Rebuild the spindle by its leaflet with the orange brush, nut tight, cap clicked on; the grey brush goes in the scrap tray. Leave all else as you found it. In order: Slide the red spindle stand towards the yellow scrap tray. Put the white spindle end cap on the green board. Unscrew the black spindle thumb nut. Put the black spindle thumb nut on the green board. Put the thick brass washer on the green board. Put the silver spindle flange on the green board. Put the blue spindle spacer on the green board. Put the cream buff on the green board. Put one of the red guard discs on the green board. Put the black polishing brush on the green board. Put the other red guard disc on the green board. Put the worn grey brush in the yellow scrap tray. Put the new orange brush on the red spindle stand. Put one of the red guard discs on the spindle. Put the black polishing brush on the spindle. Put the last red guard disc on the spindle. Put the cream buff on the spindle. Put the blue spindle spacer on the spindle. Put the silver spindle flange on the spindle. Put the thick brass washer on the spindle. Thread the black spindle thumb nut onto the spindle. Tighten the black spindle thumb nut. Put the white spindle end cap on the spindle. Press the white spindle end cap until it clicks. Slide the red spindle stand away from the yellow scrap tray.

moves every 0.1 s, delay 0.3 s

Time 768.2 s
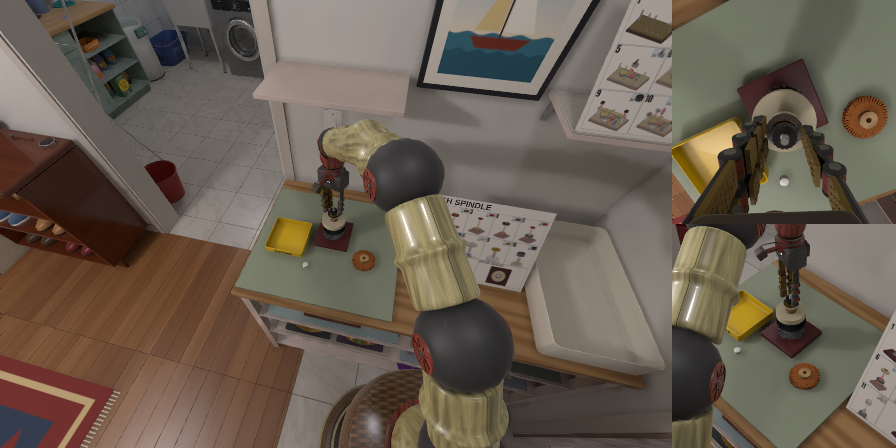C553 R500689408500600500569500428037e527570319

R501498499501552500500
R501498498500553500500
R501499498500553500500
R501499499501552500500
R501498499501552500500
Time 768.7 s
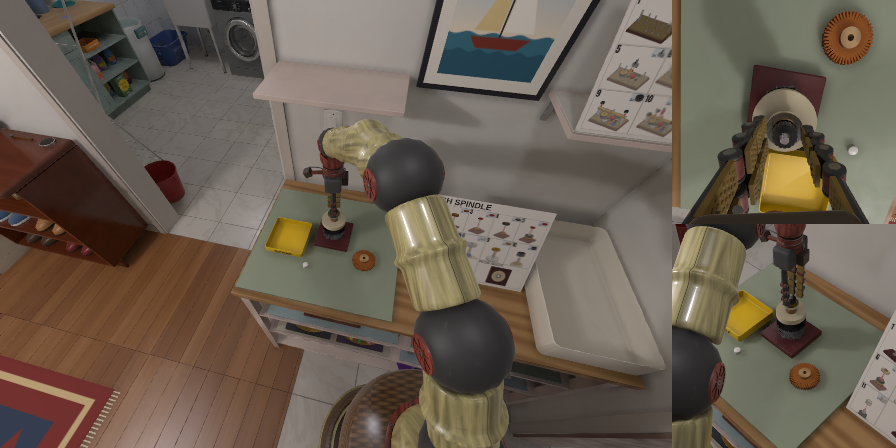C553 R500689408500600500478500402037e527570319

R501498499500549500500
R501498499500531500500
hold
hold
R501498498500500500500
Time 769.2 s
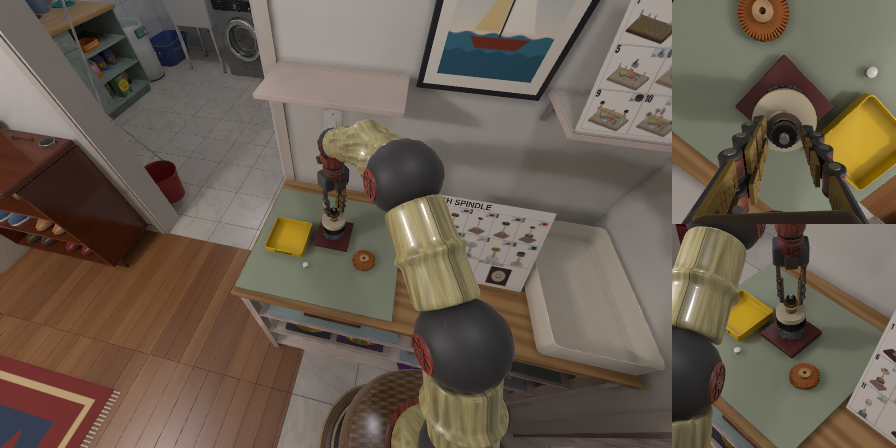C553 R500689408500600500412500452037e527570319

hold
hold
R501498499500500500482
hold
hold
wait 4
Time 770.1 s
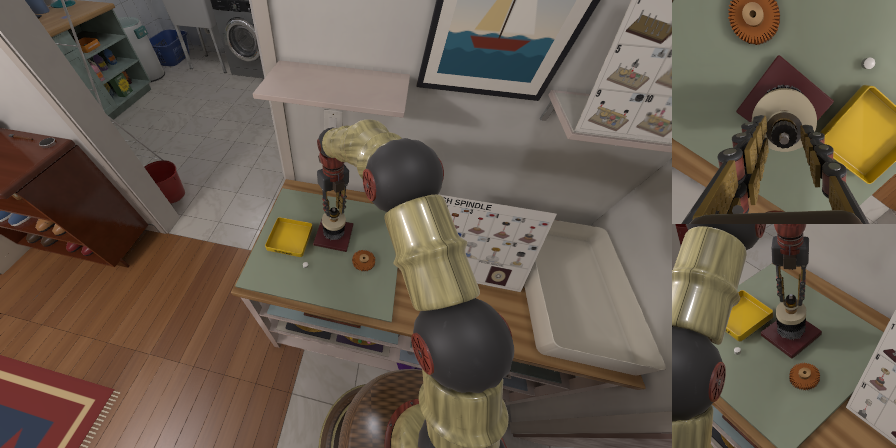C553 R500689408500600500412500453036e527570319

hold
hold
hold
R502498499501496500490
R502498499500478500500
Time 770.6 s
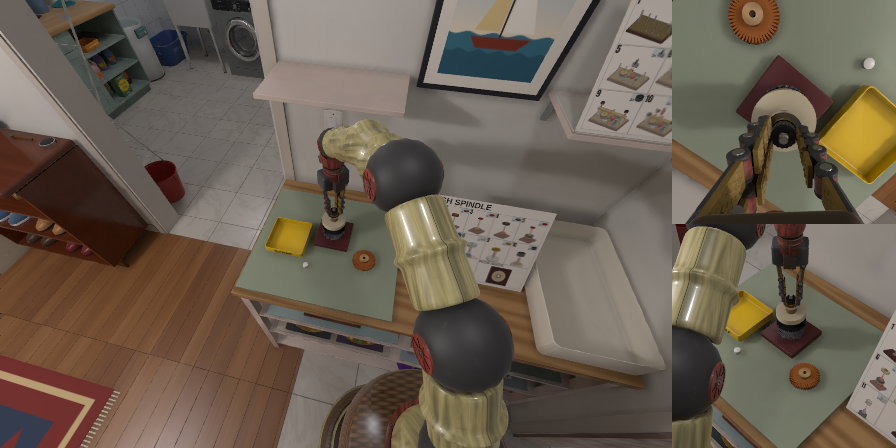C553 R500689408500600500412500453026e527570319

R502498499500459500500
R502498499500449500500
R502498499500447501500
R502498499500447501500
R502497499500447500500
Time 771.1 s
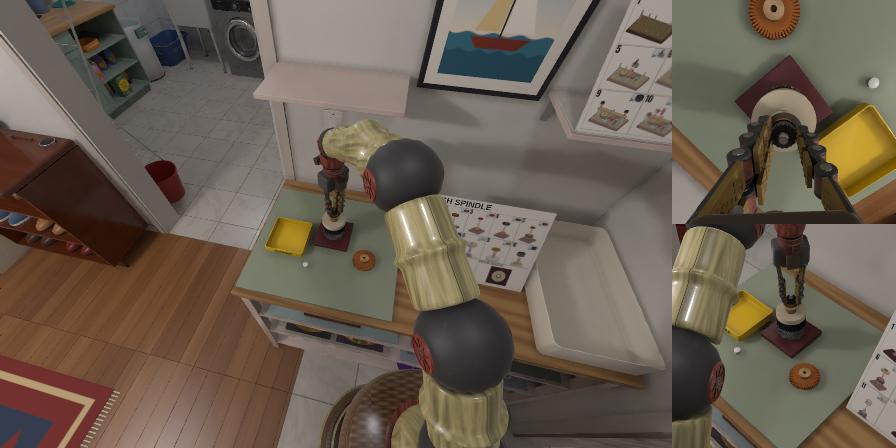C553 R500689408500600500437500422026e527570319

R501497499500447500500
R501497500500447500500
R501497500500446500500
R501497500500446500500
R501497500499447500500
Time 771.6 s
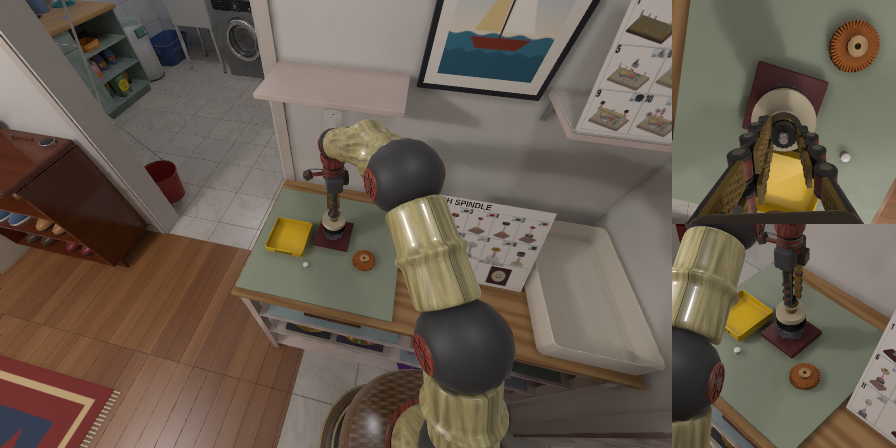C553 R500689408500600500530500404025e528570319

R501497500500447500500
R501497500500447500500
R501497500500447500500
R501497500500447500500
R501496500500446500500
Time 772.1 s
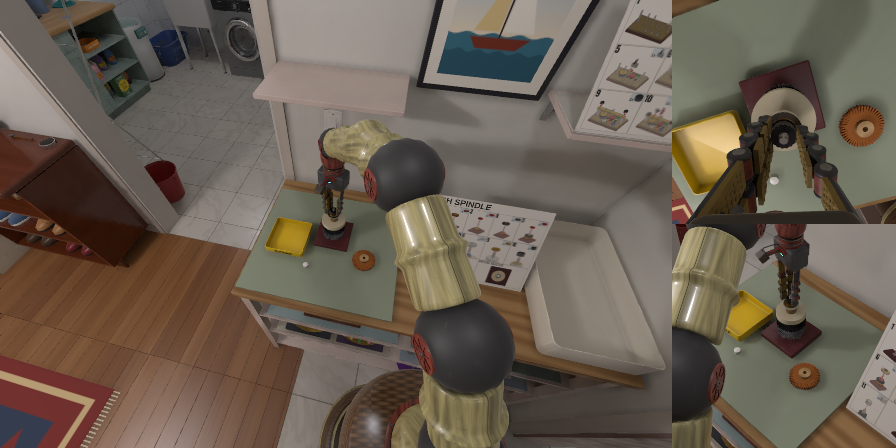C553 R500689408499600500596501472025e527570319

R501496499500446500500
R501496499500447500500
R501496499500447500500
R501496499500447500500
R501496499500448500500
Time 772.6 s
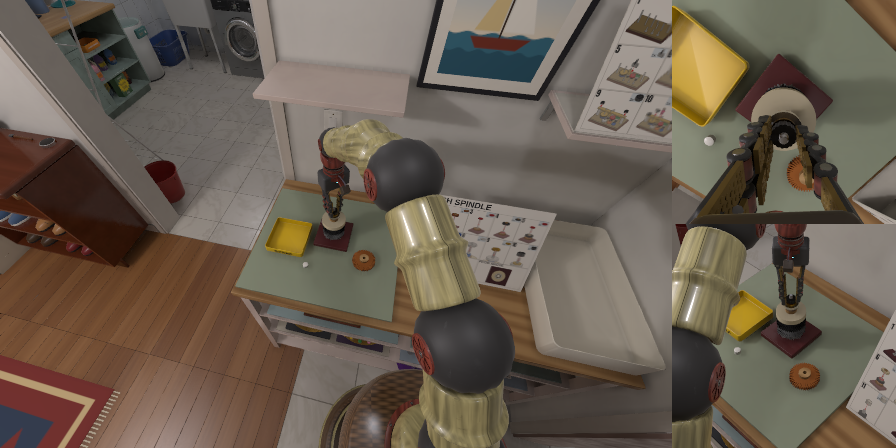C553 R500689408500600500577500564025e527570319

R501496499500448500500
R501496499500447500500
R501496499500447500500
R501496499500447500500
R501495499500447500500
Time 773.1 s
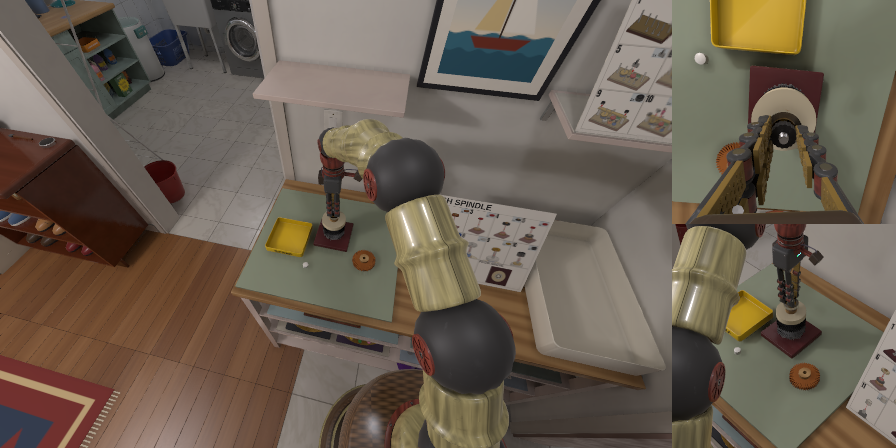C553 R500689408500600500490500599025e527570318

R501495499499448500500
R501495499499448500500
R501495499500447500500
R501495499500451500500
R501495499500469500500
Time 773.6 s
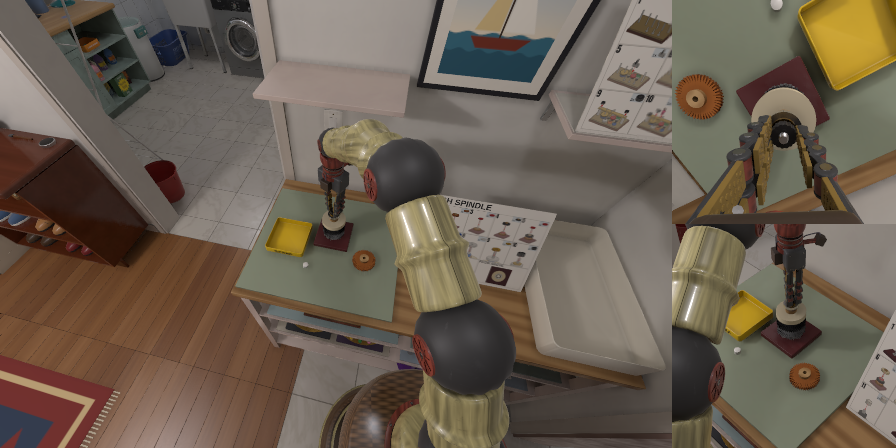C553 R500689408500600500412500547025e527570318

hold
R501495499500498500500
hold
hold
R502495499500500500511
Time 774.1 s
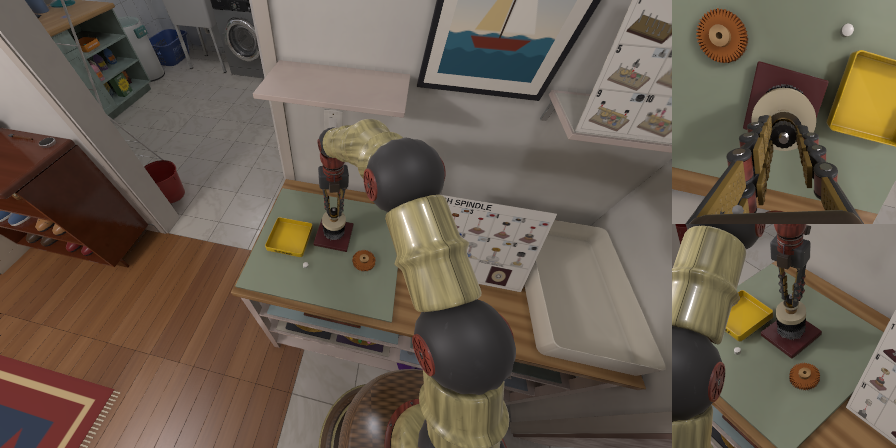C553 R500689408500600500400500491025e528570318

hold
hold
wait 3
R500501498500504500500
R500500499500522500500
R501499498500541500500
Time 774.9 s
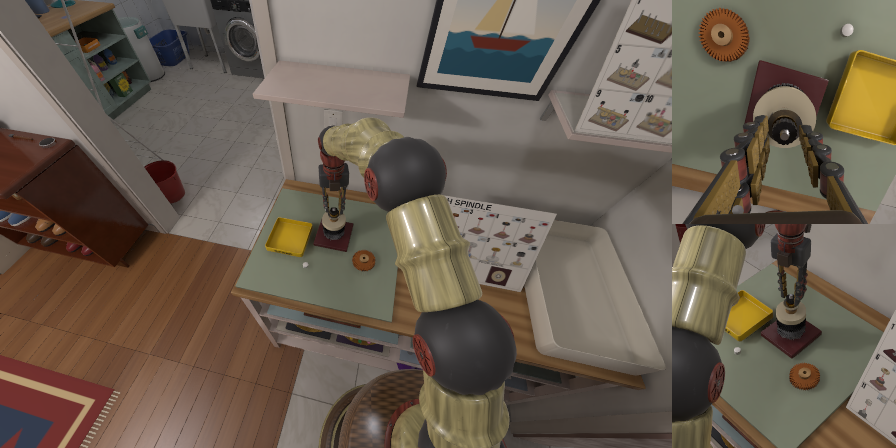C553 R500687408500600500400500491037e527569319

R501499498500550500500
R501498498500551500500
R501498499500551500500
R501498499501552500500
R501499499501552500500
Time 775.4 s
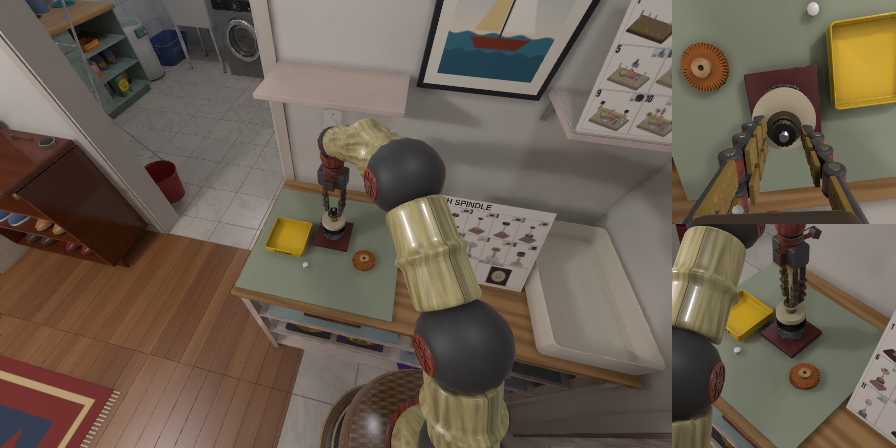C553 R500688408500600500413500549037e527570319

R501499498500552500500
R501498498500552500500
R501498499500552500500
R501498499500551500500
R501499499500551500500
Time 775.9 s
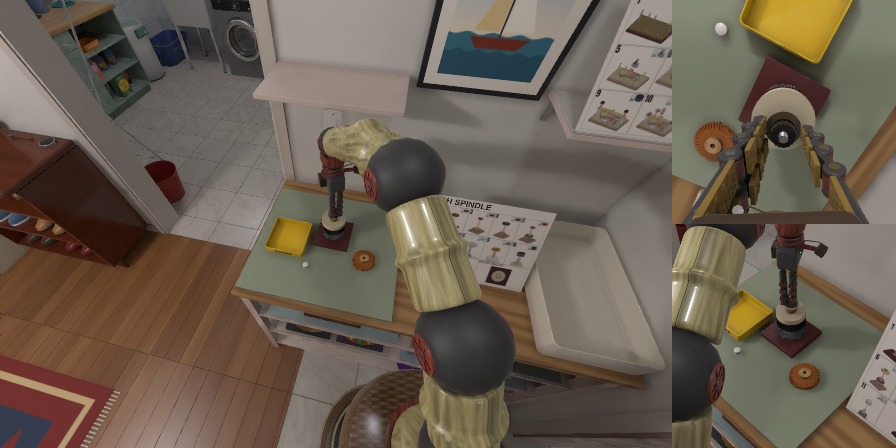C553 R500688408500600500491500600037e527570319

R501498499500552500500
R501498499500552500500
R502498499501552500500
R502499498501552500500
R501498498500551500500
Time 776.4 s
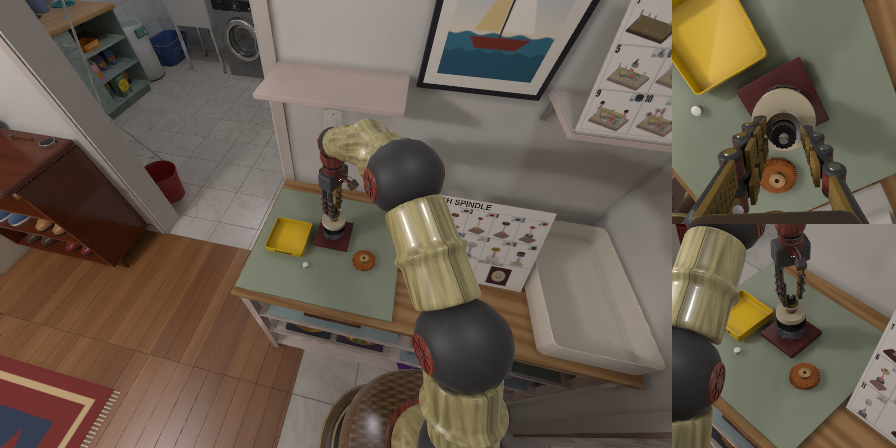C553 R500688408500600500577500564037e527570319

R501498498500551500500
R501498499500552500500
R501499499500552500500
R501498499500552500500
R501498499501552500500
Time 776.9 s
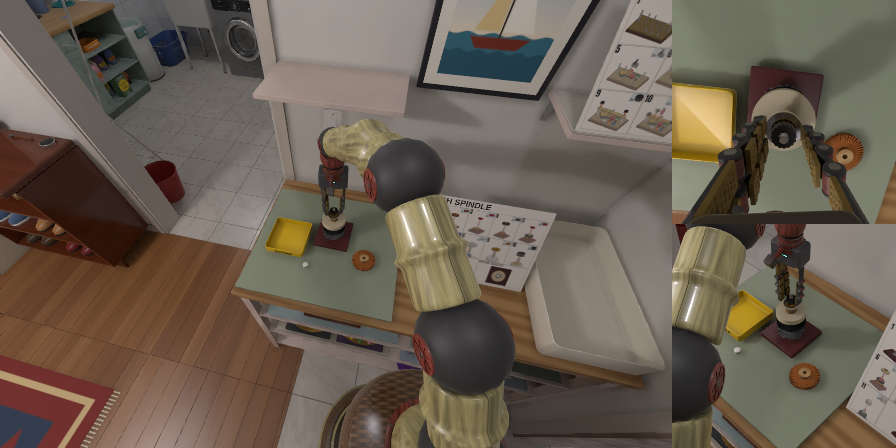C553 R500688408500600500597500474037e527570319

R501498499501552500500
R501498498500548500500
R501498498500530500500
hold
hold
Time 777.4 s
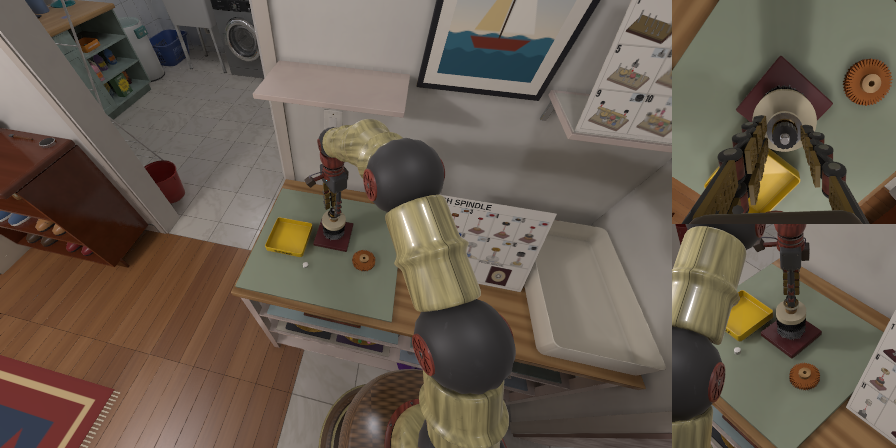C553 R500688408500600500534500406037e527570319

hold
R501498499500500500482
hold
hold
hold
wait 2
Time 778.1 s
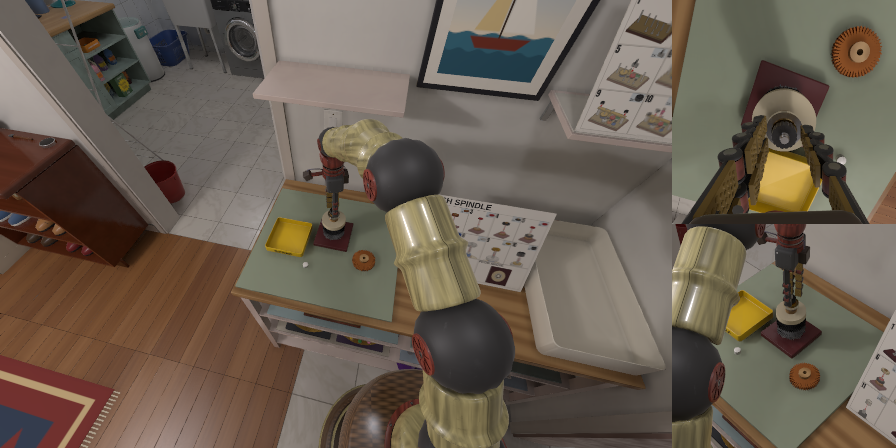C553 R500688408500600500517500401036e527570319

hold
hold
hold
R501498499501500501490
R501498499501489501500
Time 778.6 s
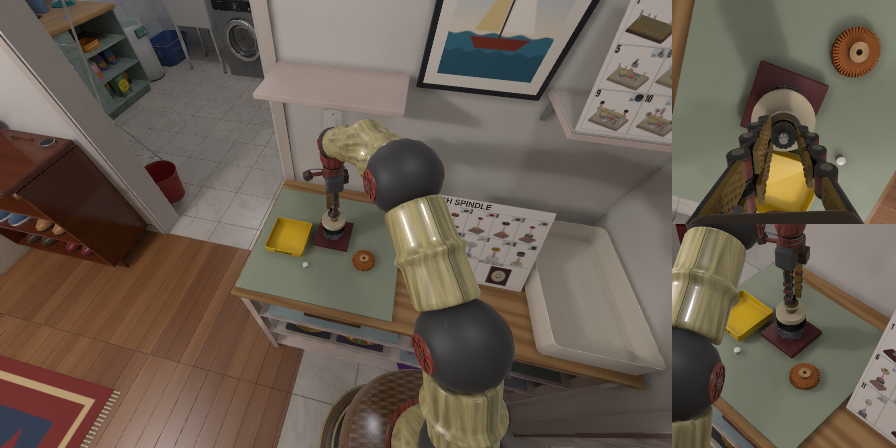C553 R500689408500600499517499401026e527570319

R501498500500468500500
R501498499500453500500
R501498499500449500500
R501497499500448500500
R501497499500448501500
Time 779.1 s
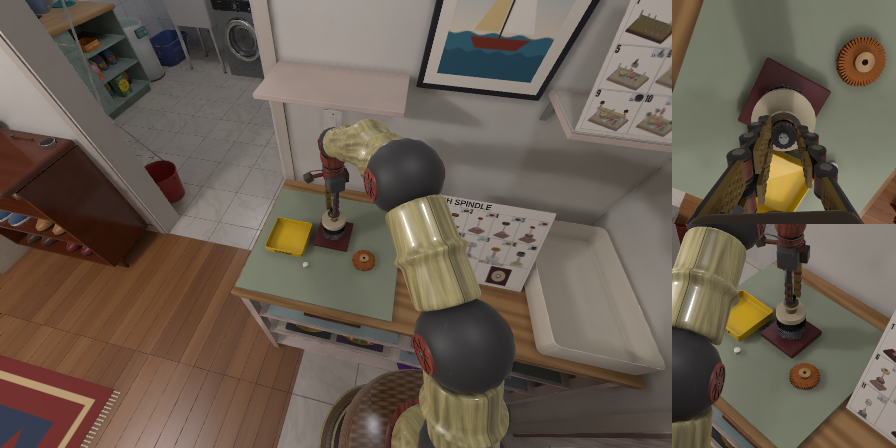C553 R500689408500600500546500411026e527570319

R501497499500448500500
R501497499500448500500
R501497499500448500500
R501497499500449500500
R501497499499449500500
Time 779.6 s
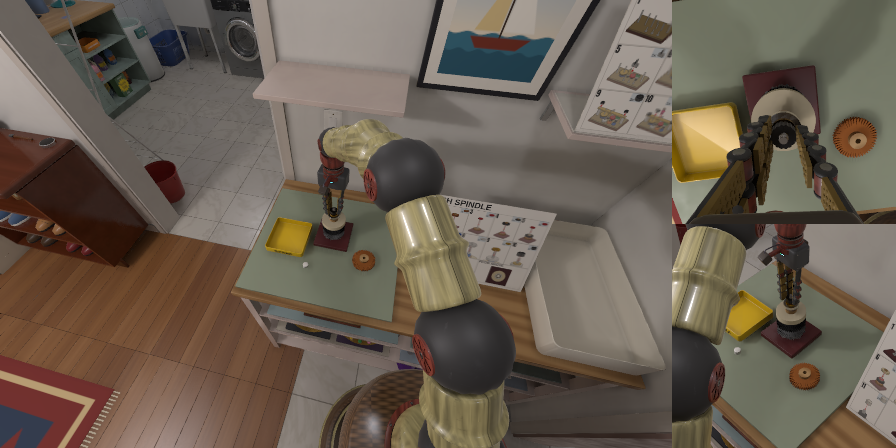C553 R500688408500600500599500487025e527570319

R501497499499448500500
R501497499500448500500
R501497499500448501500
R501496499500448500500
R501496499500448500500
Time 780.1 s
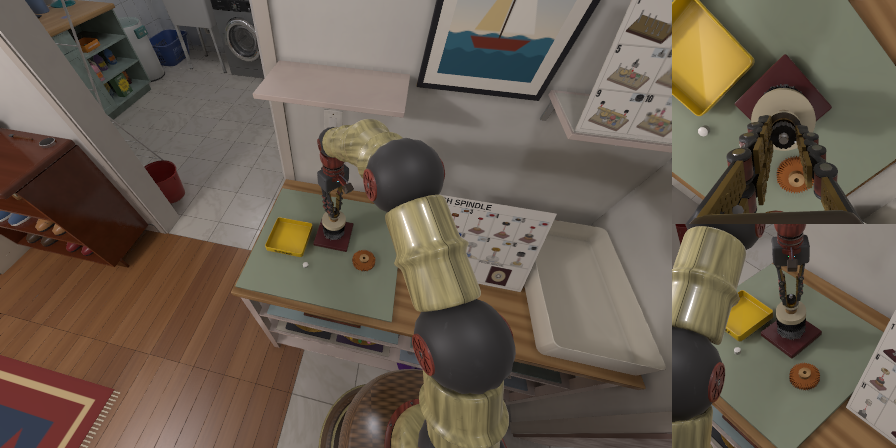C553 R500688408500600500567500574025e527570319

R501496499499448500500
R501496499500448500500
R502496499500448500500
R502496499499449500500
R502496499500449500500
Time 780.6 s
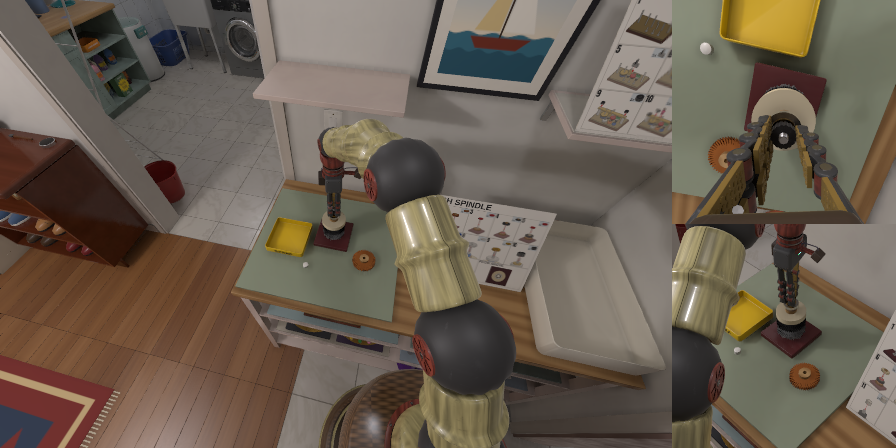C553 R500688408500600500477500597025e527569318

R502496499500448500500
R502496499500448500500
R502496499500448500500
R502496499500460500500
R501498499500480500500
